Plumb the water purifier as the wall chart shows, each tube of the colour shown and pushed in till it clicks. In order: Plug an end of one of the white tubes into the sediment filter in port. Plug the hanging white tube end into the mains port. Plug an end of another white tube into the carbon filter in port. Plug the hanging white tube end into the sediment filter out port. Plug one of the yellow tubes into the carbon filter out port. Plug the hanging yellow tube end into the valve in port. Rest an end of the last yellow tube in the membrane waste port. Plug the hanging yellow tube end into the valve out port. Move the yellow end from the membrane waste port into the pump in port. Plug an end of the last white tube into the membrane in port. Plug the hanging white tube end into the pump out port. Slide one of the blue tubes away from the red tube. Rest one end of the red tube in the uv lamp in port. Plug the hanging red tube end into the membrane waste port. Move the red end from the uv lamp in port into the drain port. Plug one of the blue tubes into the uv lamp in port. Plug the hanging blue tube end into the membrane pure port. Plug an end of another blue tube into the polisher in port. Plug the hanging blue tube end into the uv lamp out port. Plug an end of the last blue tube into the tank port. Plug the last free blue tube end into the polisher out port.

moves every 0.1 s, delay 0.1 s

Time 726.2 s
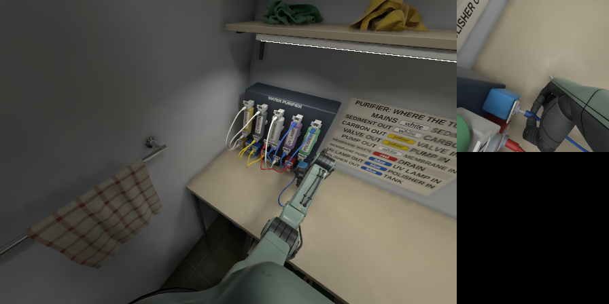C543 R596671389464564568554574459002t524540628i525566631m508554575r486552567e542631296 E446543

hold
Rt501505498i501494497
hold
hold
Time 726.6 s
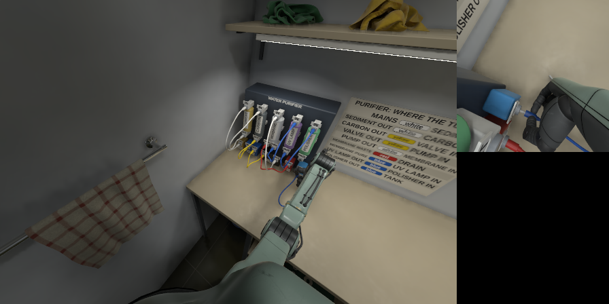C543 R597671389464564568554574459002t524539628i525566631m508554575r486552567e542631297 E446543

hold
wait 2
R501499501
R501498502500500499500
R502500502
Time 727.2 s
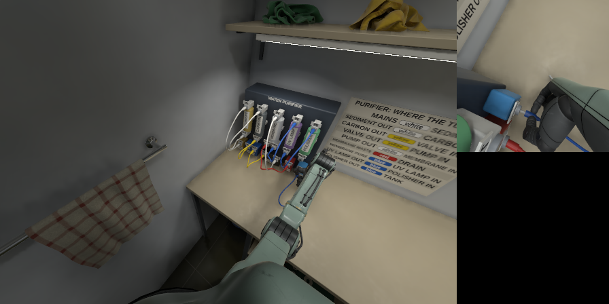C543 R597671390464564568554574459002t524539628i525566631m508554575r486552567e543630297 E446543

R503502502t500507497i501493496
R503501503t501508496i502492495
R502499504t502509496i502491495
Rt503511495i502490494
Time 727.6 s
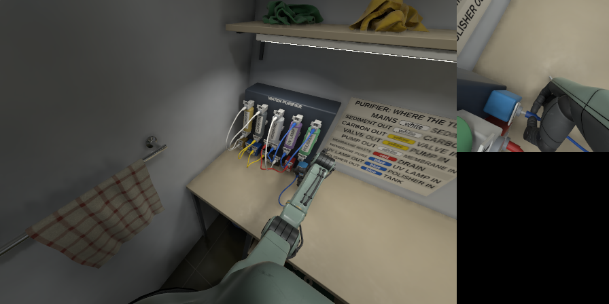C543 R598671390465564568554573459001t523540628i526565631m508554575r486552567e543630297 E446543

Rt502512495i501488493
hold
R501500502500499500500t503512494
hold
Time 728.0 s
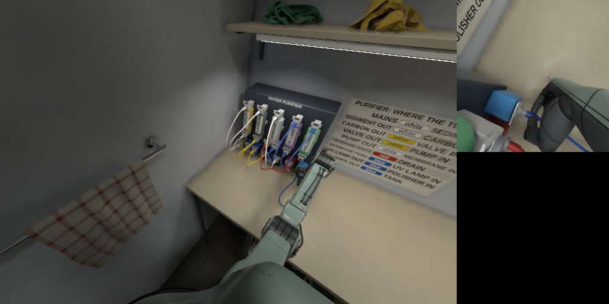C543 R598671390465564568554573459001t523540628i525565631m508554575r486552567e543630298 E446543

hold
hold
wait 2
R500499503
R499499503
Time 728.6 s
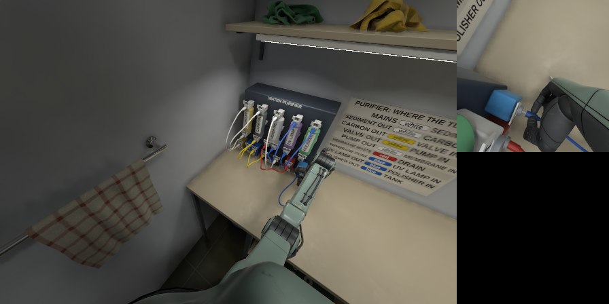C543 R598671391464564568555573460001t523540628i525565631m508554575r486552567e543630298 E446543

R500498503
R502498502
R502500503
R502501504
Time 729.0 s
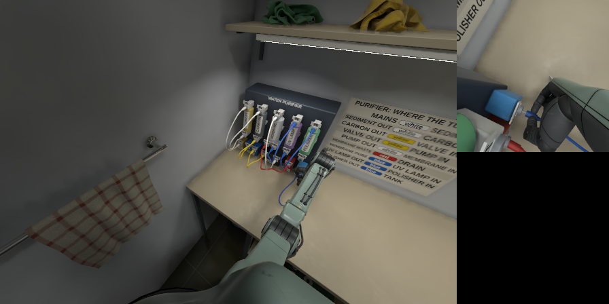C543 R598671391464564568555573460001t523540628i525565631m508554575r486552567e543629298 E446543

hold
R501499503
hold
hold
